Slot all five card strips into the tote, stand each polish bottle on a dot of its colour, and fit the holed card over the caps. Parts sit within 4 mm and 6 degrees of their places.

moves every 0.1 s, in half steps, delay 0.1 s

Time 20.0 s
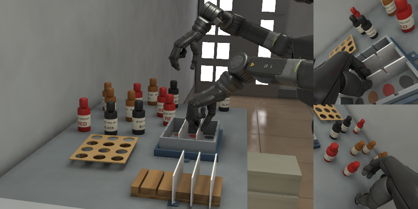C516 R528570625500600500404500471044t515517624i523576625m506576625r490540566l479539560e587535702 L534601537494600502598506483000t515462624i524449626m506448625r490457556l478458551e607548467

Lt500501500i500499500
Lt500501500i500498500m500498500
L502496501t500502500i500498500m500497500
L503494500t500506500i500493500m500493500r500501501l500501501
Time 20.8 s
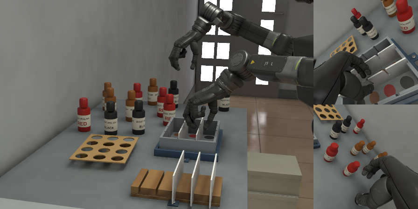C516 R528570625500600500404500471044t515517624i523576625m506576625r490540566l479539560e587535702 L534597537494600502598506483021t515472625i524435625m506435625r490459561l478459555e608546467

L491432467r500502504
L481446430498502499500l501501503
L472470397500502497500t500501500e542502476
L465490373500502497500r500499501e546510474
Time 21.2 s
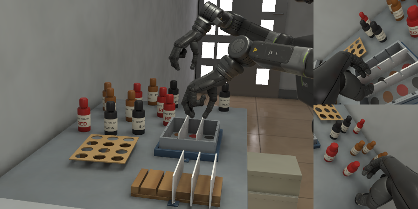C516 R528570625500600500404500471044t515517624i523576625m506576625r490540566l479539560e587535702 L530588523495600502598505482022t515471624i524435626m506435625r490461565l479461559e613544464

L461496365500502497500r500499501l500500501e541510477
L462498363r500499501
L462500363497502498500
L461498365497502498500
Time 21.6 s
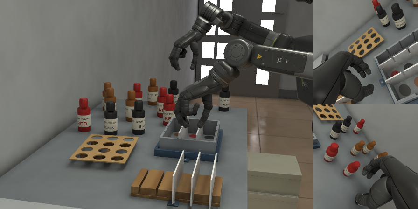C516 R528570625500600500404500471044t515517624i523576625m506576625r490540566l479539560e587535702 L523588496497600502598503481022t515472624i524435626m506435625r490460566l478461560e620547461

L463498366498504496500
L463496366
L463500369497502498500e474500513
L469510392
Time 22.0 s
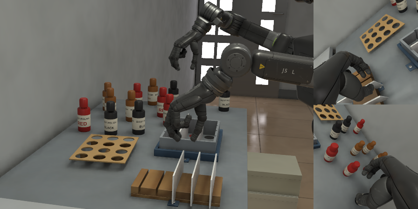C516 R528570624500600500404500471044t515517624i523576625m506576625r490540566l479539560e587535702 L517588474499600502598501479022t515472624i524435626m506435625r490460566l478461560e617549462

L476520417496502499500
L489532453
L496534478
L501522496
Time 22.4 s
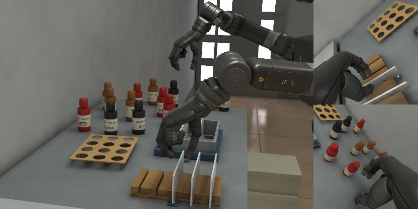C516 R528570624500600500404500471044t515517624i523576625m506576625r490540566l479539560e587534702 L514594462500600500598500478022t515472624i524435626m506435625r490460566l478461560e614550463

hold
L502498504500500500500
hold
hold
L502510501t500496500i500506500m500505500
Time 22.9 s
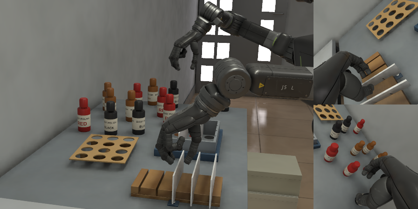C516 R528570625500600500404500471044t515517624i523576625m506576625r490540566l479539560e587534702 L514595462500600500598500478022t515472624i524435626m506435626r490460566l478461560e614551463

L502524501
L503528502i500506500m500506500
L500520503t500497501i500506500m500506500
Lt500497501i500506500m500506500
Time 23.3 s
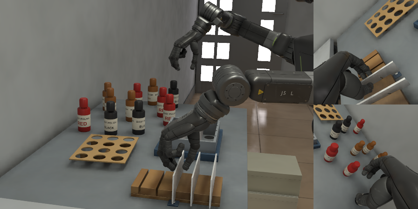C516 R528570624500600500404500471044t515517624i523576625m506576625r490540566l479539560e587534702 L514600462500600500598500478009t515467625i524443626m506443626r490460566l478461560e614553463

L502502501t500496500i500506500m500506500
Lt500494500i500506500m500506500
L503494502t500494499
L503480502t500498499m500501499
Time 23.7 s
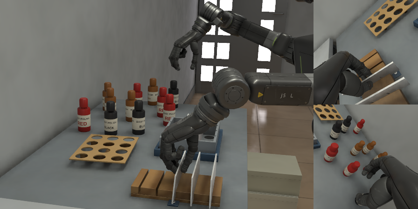C516 R528570625500600500404500471044t515517624i523576625m506576625r490540566l479539560e587534702 L514600462500600500598500478001t515463625i525448626m506448626r490460566l478461560e614553463

L503462502t500493497i498504498m500503497r500500499l501500499
L503430507500502500500t501488496i498507497m499506497r500500497l501500497
L504412515500506500500t501485495i498508497m499507497e490468507
L510420541500520500500i498507497r500500497l501500497e495472507
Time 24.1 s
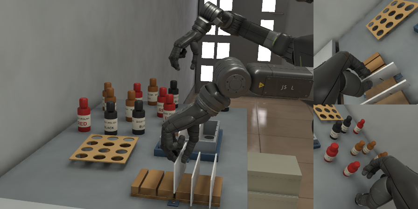C516 R528570624500600500404500471044t515517624i523576625m506576625r490540566l479539560e587534702 L514588464500600500597500476000t515462624i524449626m506449625r490460563l479461557e613550463

L516448570502536501500r500500497e495484504
L523474602502552501500t502486495l501500498e498494503
L528486623502562501500r500500497l500500498
L532492638502570501500
